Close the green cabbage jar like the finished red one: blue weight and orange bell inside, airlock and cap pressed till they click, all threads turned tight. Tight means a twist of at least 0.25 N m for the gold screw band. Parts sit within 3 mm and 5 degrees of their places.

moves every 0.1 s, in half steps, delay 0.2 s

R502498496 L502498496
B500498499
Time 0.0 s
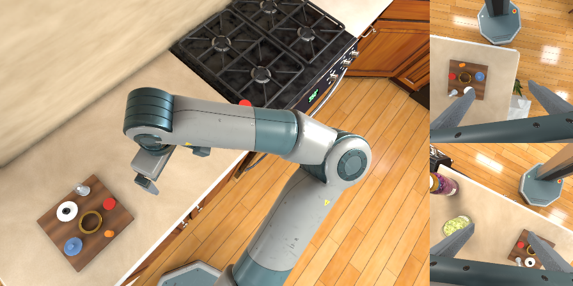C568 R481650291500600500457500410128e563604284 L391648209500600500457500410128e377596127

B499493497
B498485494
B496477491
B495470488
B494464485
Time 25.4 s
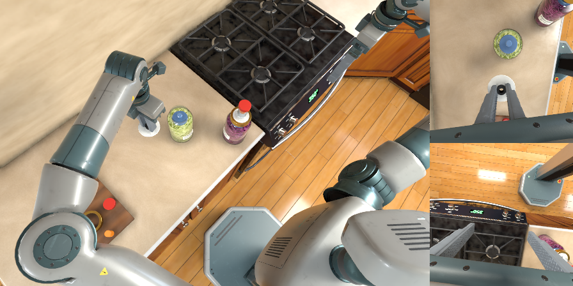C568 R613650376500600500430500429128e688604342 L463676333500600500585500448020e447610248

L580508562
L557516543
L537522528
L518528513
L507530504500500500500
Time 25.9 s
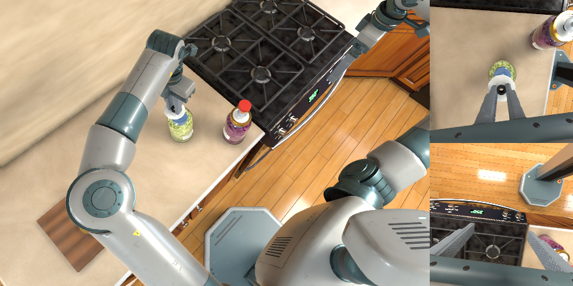C568 R613650376500600500430500429128e688604342 L481677348500600500585500448020e459610264

L503522500
L503512497
hold
hold
hold
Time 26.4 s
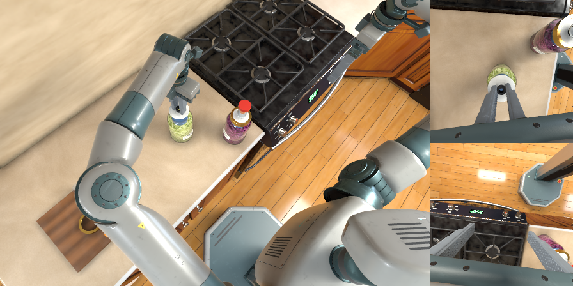C568 R613650376500600500430500429128e688604342 L483682350500600500585500448020e460613267

hold
hold
L499498496
L497498494
hold
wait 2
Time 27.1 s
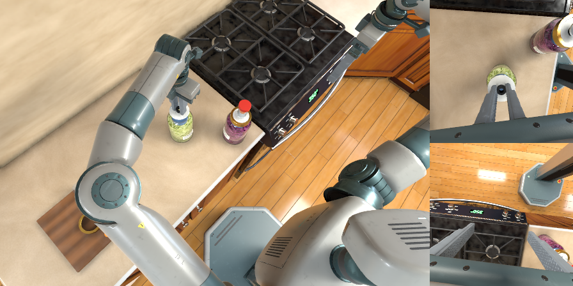C568 R613650376500600500430500429128e688604342 L483682349500600500585500448020e460613267

hold
L499500496
L500504494
L500506494
L500510497
L500510497
L500510497
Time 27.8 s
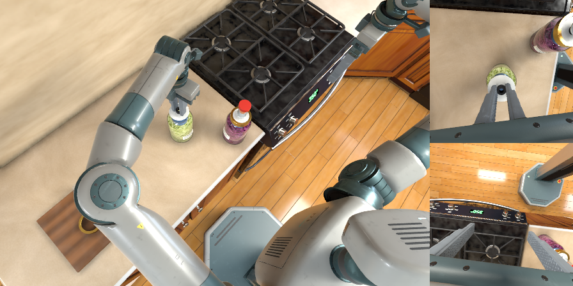C568 R613650376500600500430500429128e688604342 L483683349500600500585500448020e459613267

L500510497
L500510497
L500508497
hold
L500502497
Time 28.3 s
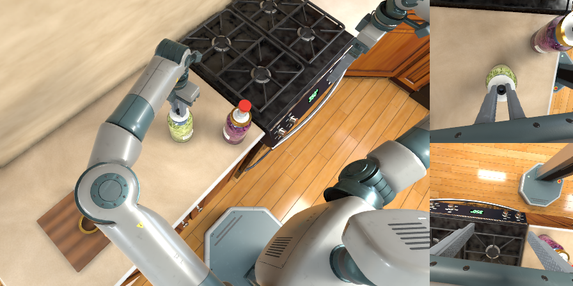C568 R613650376500600500430500429128e688604342 L483686349500600500585500448020e459614267

hold
hold
hold
L499498496500500500510
hold
hold
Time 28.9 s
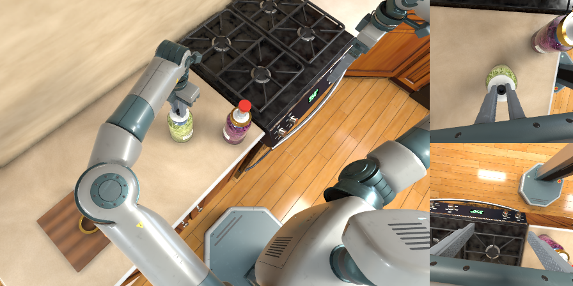C568 R613650376500600500430500429128e688604342 L483686349500600500585500448020e459615267

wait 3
L502478496500496500500
L499458493500492500500
L488446481500484500500
L474450464500472500500
L454464439500458500500
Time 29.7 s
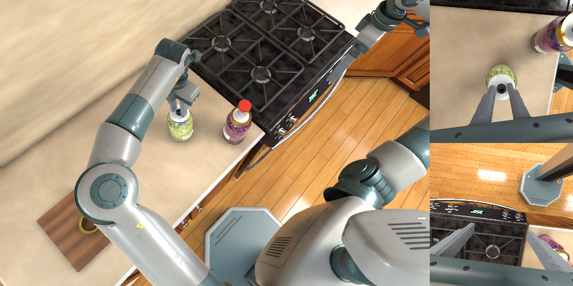C568 R613650376500600500430500429128e688604342 L483684349500600500586500449030e459613267

L435480419501444499540e451470422
L420496400501432499540
L413510390500422500540
L411520388500416500526
L413526390499414499500
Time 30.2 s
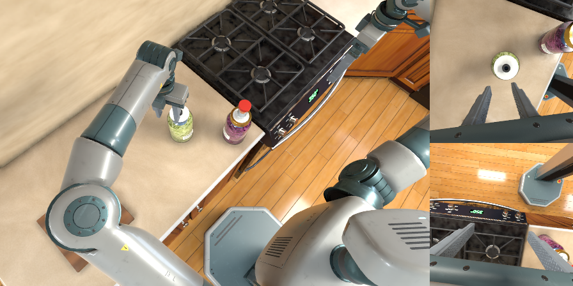C568 R613650376500600500430500429128e688604342 L473678338500600500597500477064e452607254

L416528393499412499500
L417532394499412499500e459496401
L418532396500412500500
L420532397500412500500
L421532399500412500500
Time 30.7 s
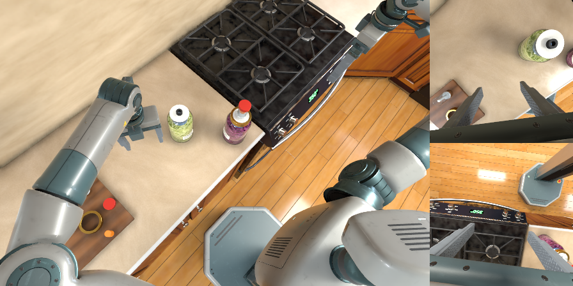C568 R613650376500600500430500429128e688604342 L454683315500600500591500541090e440605228

L421532399499412499500
L418534398499414499500e479508410
L417534397497414500500e480512409
L417536397499414501500e475534406
L417538394499412501500e472548403
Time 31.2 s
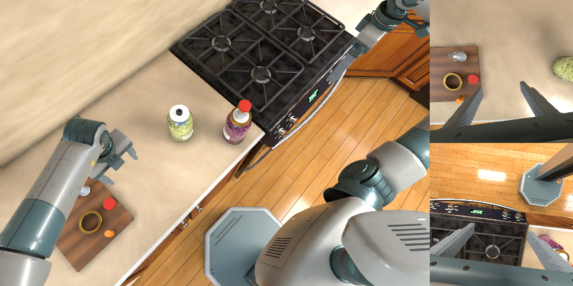C568 R613650375500600500430500429128e688604342 L440689297500600501556499583090e435606212

L416544393500412500500e469566400
L416550393500414500500e475564403
L417560397500416500500e477574409
L422568403500422500500e483572420
L437574422499432501500e486566442
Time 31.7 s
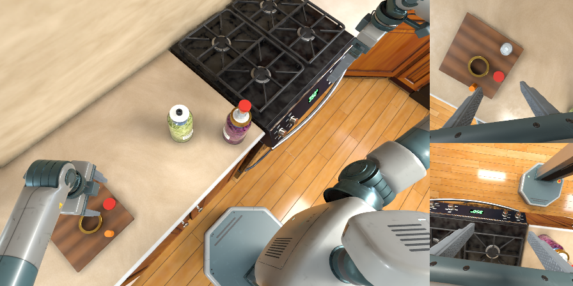C568 R613650375500600500430500429128e688604342 L423698276500600501500499600090e430615192

L455574443499446501500e491548462
L474568467499464501500
L489556483
L497536491
L502518496500498500500
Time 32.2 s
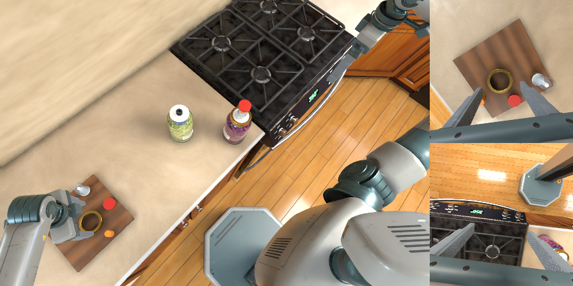C568 R613650375500600500430500429128e688604342 L411712262500600500457500590090e427627180

hold
hold
hold
hold
hold
hold
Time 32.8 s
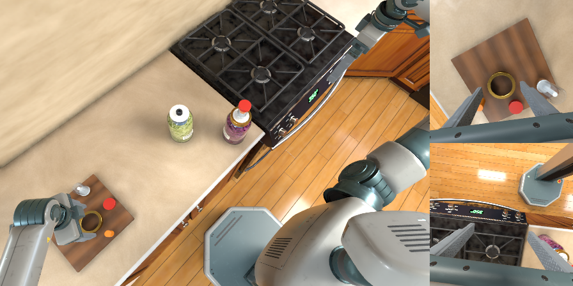C568 R613650375500600500430500429128e688604342 L411717261500600500454500589090e427629180

L503498500
hold
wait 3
L500518497
L500536497e493528504
L500548497e490542504
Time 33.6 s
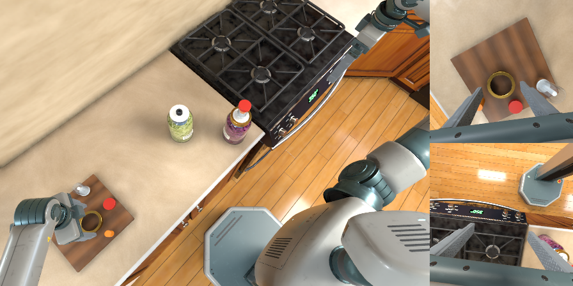C568 R613650375500600500430500429128e688604342 L411717262500600500454500589090e427629180

L500548497
L500534497
hold
hold
L501500499500500500460
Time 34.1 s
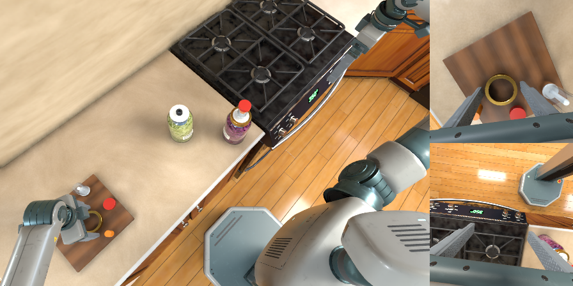C568 R613650375500600500430500429128e688604342 L411725261500600500454500589090e426634180

L501498499500500500460
L501498499500500500460
L501498499500500500490
L501498499500500500490
L501498499500500500490
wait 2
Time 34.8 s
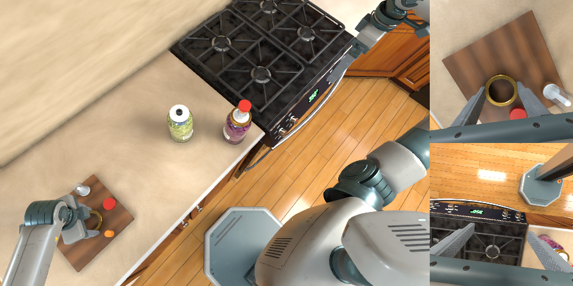C568 R613650375500600500430500429128e688604342 L411725262500600500454500589072e425635181

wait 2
L503478500
L507456504
L521432522501498501500
L536420541500496500500
L556416563500494500500
L570416580500494500500e506448574
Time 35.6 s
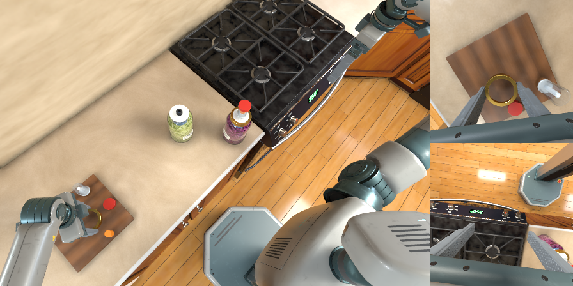C568 R613650375500600500430500429128e688604342 L413719263500600500453500588072e426633181

L579422590500494500500e510442587
L583428597500494500500
L586434600500494500500
L587438602501494499500
L590442602501494499500
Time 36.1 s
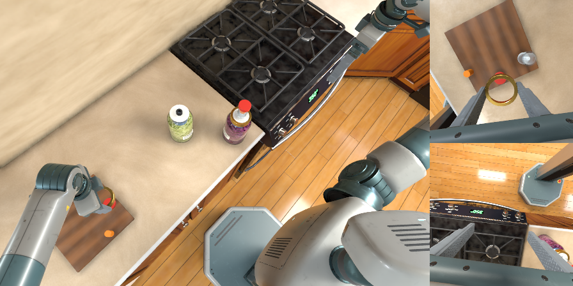C568 R613650375500600500430500429128e688604342 L426703280499600500449500586072e427623194

L590444602501492499500
L592446603500492500500
L590446605500492500500e545458615
L590446605500494500500e550458615
L590444605501494499500
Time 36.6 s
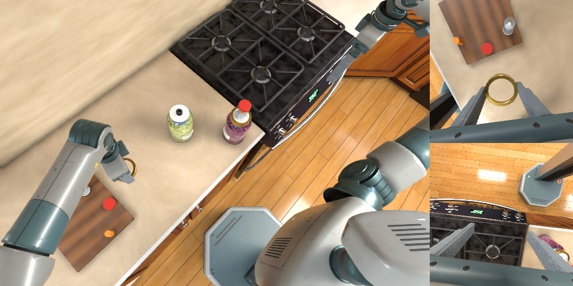C568 R613650375500600500430500429128e688604342 L444692302500600500445500584072e432614215

L589444603501494499500
L589446603501492499500
L590450605503492500500
L590452605
L590460602501494501500
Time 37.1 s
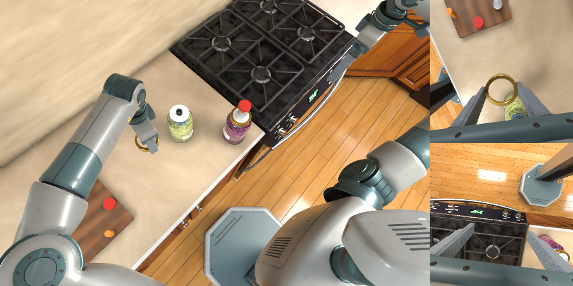C568 R613650376500600500430500429128e688604342 L463680325500600500441501581072e445605242

L589468600500494500500
L579486590
L566502576501496499500
L547520552
L529534531503498500500
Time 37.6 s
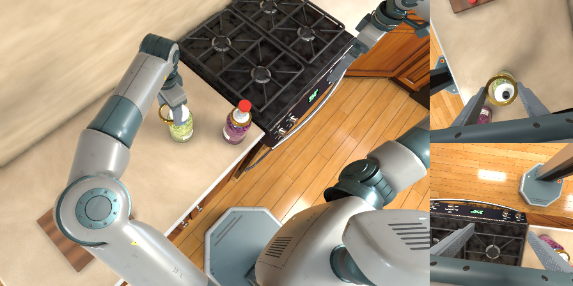C568 R613650376500600500430500429128e688604342 L478675344500600499438501578072e458604259

L512538513
L506538503
L501526499
hold
hold
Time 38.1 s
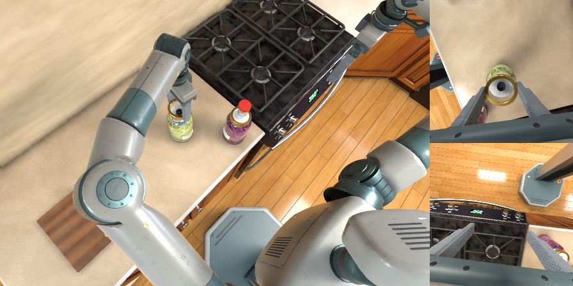C568 R613650375500600500430500429128e688604342 L483682349500600500437500578072e462608267

hold
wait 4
L500498494
hold
hold
hold
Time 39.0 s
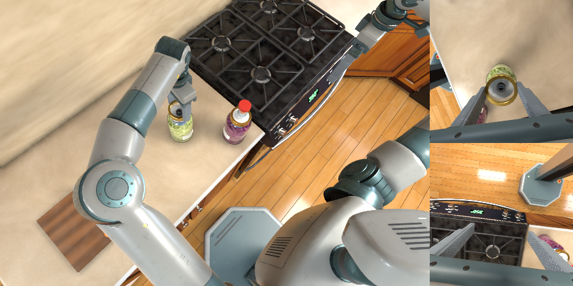C568 R613650376500600500430500429128e688604342 L483683349500600500437500578072e462608267

hold
L499500496
L499504496
L499508496
L499510496
L500510497
L500512497
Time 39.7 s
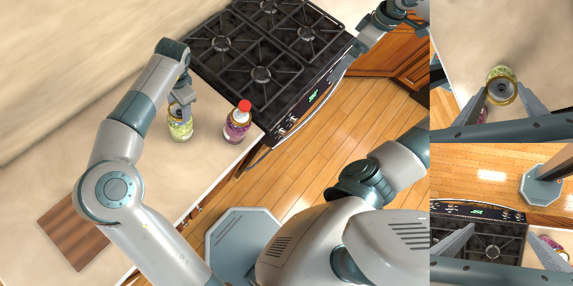C568 R613650376500600500430500429128e688604342 L483684349500600500437500578072e461609266

L500512497
L500512497
L502510496
L502510496
L502508496
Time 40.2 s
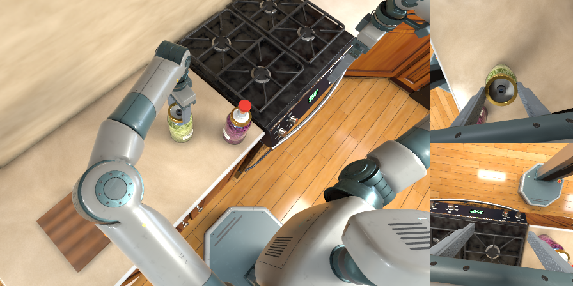C568 R613650376500600500430500429128e688604342 L483687349500600500437500578072e461610267

L500506497
L499502496
L499498496
hold
hold
hold
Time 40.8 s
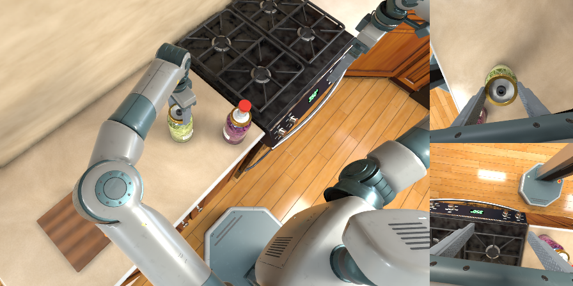C568 R613650376500600500430500429128e688604342 L483688349500600500437500578072e460611267

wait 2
L500498497500528500500
L500500497500560500500
L500500497500594500500
L500502497500618500500
L500502494500632500500
L499502496500638500500
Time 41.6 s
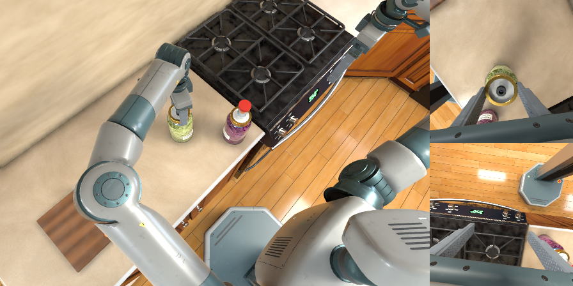C568 R613650376500600500430500429128e688604342 L483688349500600500466500594072e460613267

L499502496500640500500
L499502496500642500500
L499502496500642500500
L499502496500642500500
L499502496500642500500
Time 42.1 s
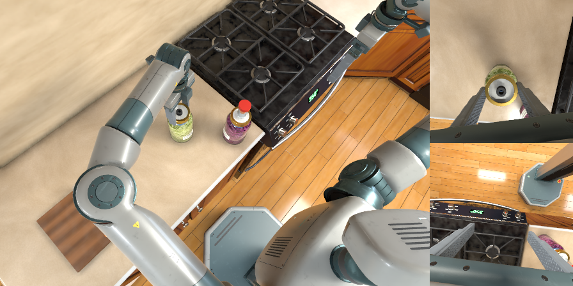C568 R613650376500600500430500429128e688604342 L483688349500600500557500582072e457619267

L499502496500642500500
L499502496500642500500e497522506
L499502496501642501500
L499502496501642501500
L499502496501644501500
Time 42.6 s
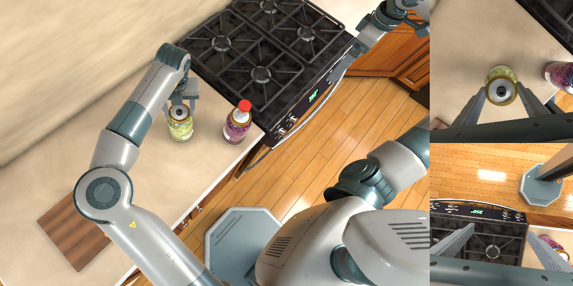C568 R613650376500600500430500429128e688604342 L483689349500600500600500498072e455624268

L499502496500644500500
L499502496500642500500
L499502496501642501500
L499502496501642501500
L499502496501642501500
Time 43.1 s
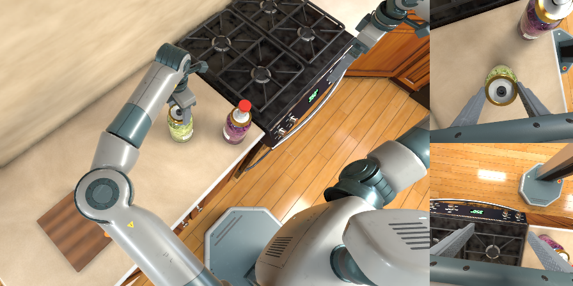C568 R613650376500600500430500429128e688604342 L483689349500600500554500416072e454628269

L500502497501642501500
L500502497501642501500
L500502497501642501500
L500502497501644501500
L500500497501640499500
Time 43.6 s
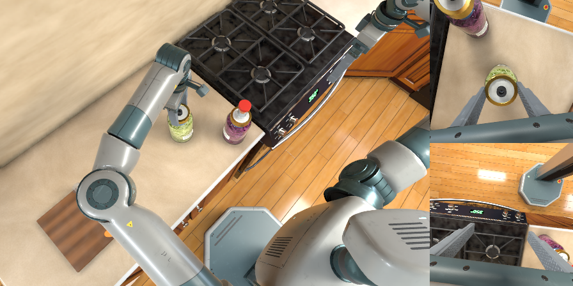C568 R613650376500600500430500429128e688604342 L483689349500600500460500408072e454632269

L500500497501628499500
L500498497500608500512
L500498497501574499500
hold
hold
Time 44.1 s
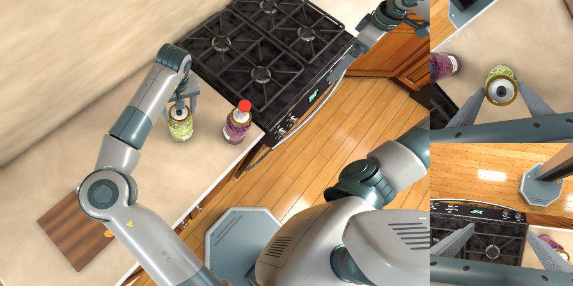C568 R613650376500600500430500429128e688604342 L483689349500600500404499471084e454635270

L502498496500502500500
L502498496500474500500e504492502
L500498497500442500500
L500498497500406500500
L500498497500382500500
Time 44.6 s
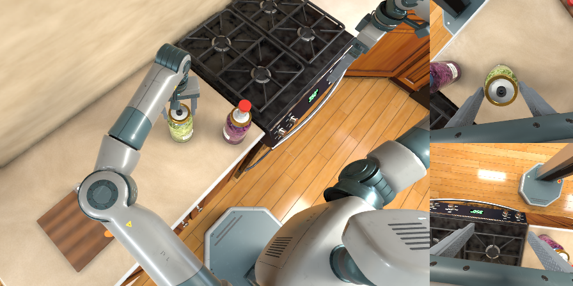C568 R613650376500600500430500429128e688604342 L483689349500600500404500471084e453634270

L500498497500368500500
L500498497500362500500
L499498496500358500500
L499498496500358500500
L500498497500358500500
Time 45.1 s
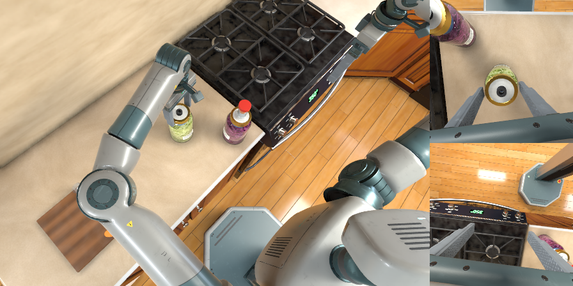C568 R613650376500600500430500429128e688604342 L483689349500600500452500412084e454632270

L502498496501358499500
L502498496500356500500
L500498497500356500500e506478497
L500498497500358500500
L500498497501358501500
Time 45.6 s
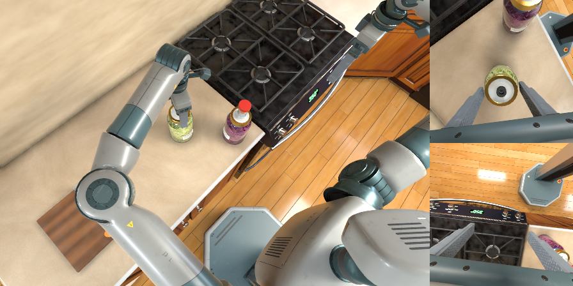C568 R613650376500600500430500429128e688604342 L483689349500600500547500412084e454630269

L500496497501358501500
L502498496501358499500
L499496496501358499500
L499498496500356500500
L500498497500356500500
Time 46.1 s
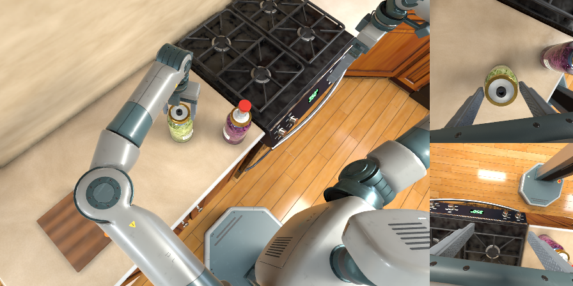C568 R613650376500600500430500429128e688604342 L483689349500600500599500490084e455625268

L500498497500358500500
L500496497500358500500
L500498497500358500500
L500498494500358500500
L500498497500358500500e516470499
